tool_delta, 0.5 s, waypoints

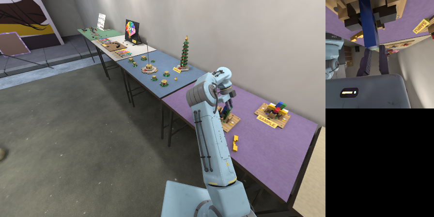R 418 498 523, 40 78 -49, 78 -1 62, 18. Camera 618, 0 71 71, 100 0 0

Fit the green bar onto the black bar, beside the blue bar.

R503500498500500500482
